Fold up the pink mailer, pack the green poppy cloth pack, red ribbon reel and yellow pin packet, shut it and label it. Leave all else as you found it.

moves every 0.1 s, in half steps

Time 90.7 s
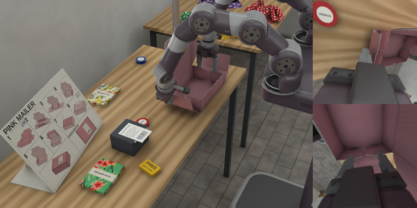C537 R550753651499600501413498550072e585636638 L502748580508590542551460576000e534637547

hold
L501500504
L502500506
hold
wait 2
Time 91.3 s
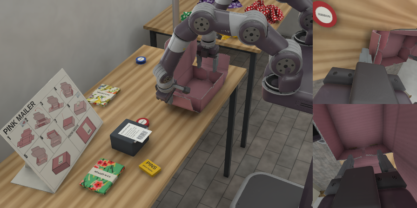C537 R550753651499600501413498550072e585636638 L503749580508590542552460576000e534638548

L505500513500502500500
L511498526500502500516
L518490537500502500500
L523478542502502499532
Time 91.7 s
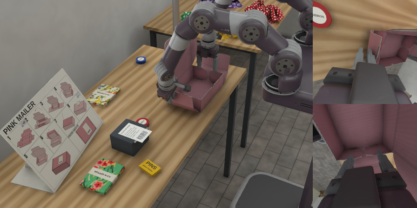C537 R550753651499600501413499550072e585636638 L504748584509590542552460575016e535637550

L526480545
Re497516503 L529488548501500498516e510484530
L529498550
L527508549502500499512
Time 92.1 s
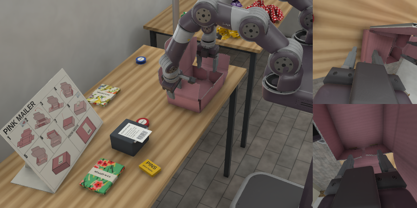C537 R550753651499600501413499550072e585636638 L510745594510590543552459575048e538634557

L522520538
L515526525500500500500
L508526516495500503500
L505520511491500504500
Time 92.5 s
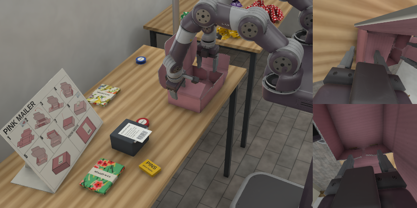C537 R550753651499600501413499550072e585636638 L513750600509590542552460575060e538637562

L503512505493498504500
hold
L501502502
hold
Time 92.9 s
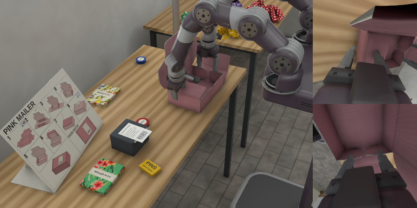C537 R550753651499600501413498550072e585636638 L514751600507591540552463577060e539637563

L501502504498500501500
L506506509489500505500
L511510518478498512495
L513516519469494516500
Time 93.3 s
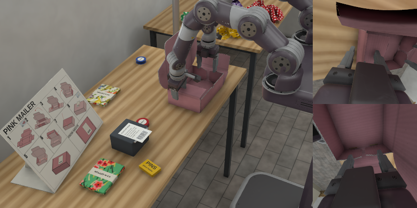C537 R550753651499600501413499550072e585636638 L515752602504594533553470579056e541636567

L510518516468494519500
L505514511479496514500
hold
hold
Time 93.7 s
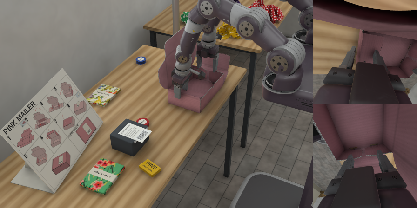C537 R550753651499600501413499550072e585636638 L516755604495598518553487584055e544636575

hold
hold
hold
L498506501495500505493
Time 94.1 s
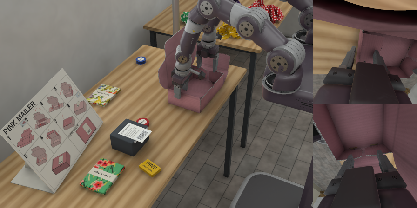C537 R550753651499600501413499550072e585636638 L516755604495598518553487584054e544636575

L494514500491498515500
L490520503488496524500
L489524505489494528495
L486526510498494532500
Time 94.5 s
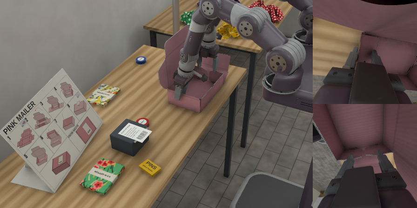C537 R550753651499600501413499550072e585636638 L514759604481598511552501586043e547638579

L478528510505496536500
L479526507513498536500
L484524502517498533497
Re493514504 L488518503515500527500e581588430
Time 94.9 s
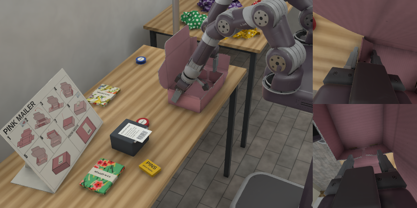C537 R550753651499600501413499550072e585636638 L511763606460590519550504587041e561653570

Re491514504 L492514502511500518500e553564451
L495516495
L494516491501500502493
L495514489
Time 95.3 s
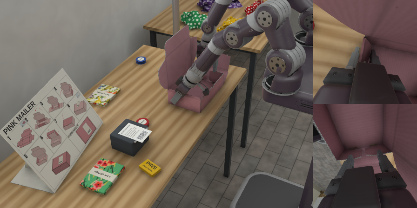C537 R550753651499600501413499550072e585636638 L509766606455586523550503587034e567661564

L495510489498500501478
L495510489
hold
R499500502500500500500 L501498502498498501500
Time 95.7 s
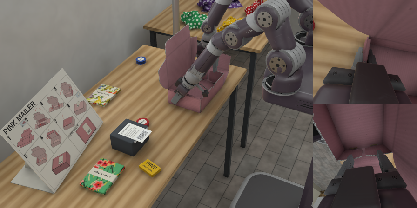C537 R550753651499600501413499550073e585636638 L509766605457587524551501586016e566661563

hold
L498498501497498503495
hold
hold
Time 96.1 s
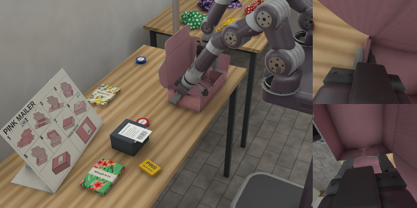C537 R549753651499600501413499550074e585636638 L509766605457587524551501586015e567661563

hold
hold
hold
hold
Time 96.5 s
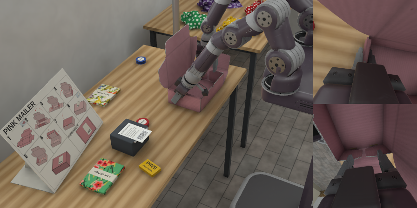C537 R549753651499600501413499550074e585636638 L509766605457587524551502586015e567661563

R501502498 L498502494497498503504
R501506498 L498506492495498505490
R502508499 L496506493495498505500
R504510499 L497506495495496505493e503512505
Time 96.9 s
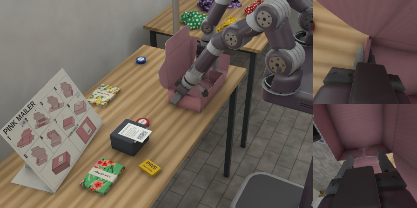C537 R549753651499600501413499550074e585636638 L509766605456587524551502586013e567661563

L497508495495496505493
L497508495495496505493
hold
hold
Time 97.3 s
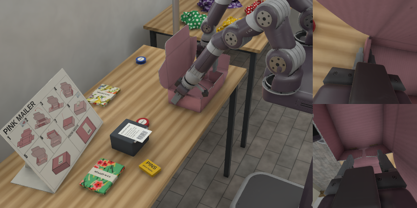C537 R549753651499600501413499550074e585636638 L509766605456587524551503586013e566661563

hold
hold
L497512495495496503508
L497516495e502516508
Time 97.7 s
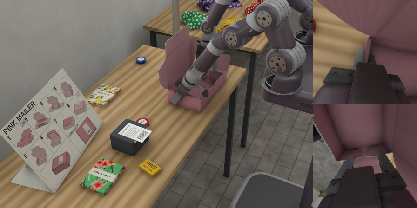C537 R549753651499600501413498550074e585636638 L509766604455587522550504586015e567662563

L497520497497498503508e500518506
L497522497e499518504
L497522497e501520502
L497524497e502524499
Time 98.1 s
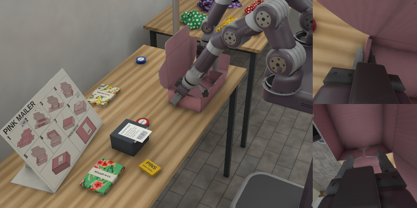C537 R549753651499600501413498550074e585636638 L509767604455587521550505586015e566661565

Le504526499
hold
L498520499501500504508
hold
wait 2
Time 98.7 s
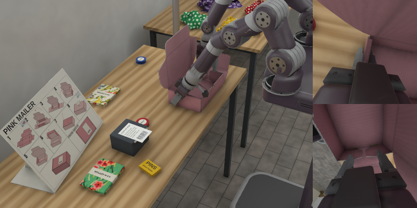C537 R549753651499600501413498550073e585636638 L509767604455587521550505587016e565661565

R501484498 L497516497501500504506
R504460499500506500485 L497512497
R502442501499530504500
R506444500500558506470
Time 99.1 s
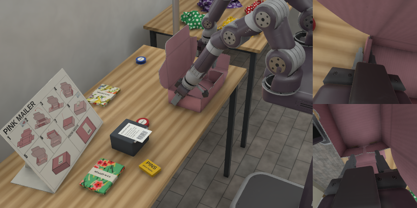C537 R550746651498600501418498558058e588630637 L509767604455587521550505587015e565661565

R507454502500574506500
R508464506499578504485
R509470512497580505500
R513474519497582505489
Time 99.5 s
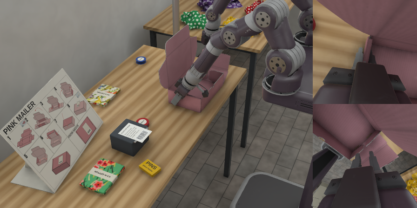C537 R552738653494600502462496592027e593623637 L509767604455587521550505587015e565661565

R520482536493580506500
R527494555487578507491
R529498565484580508500
R533500570484576508495
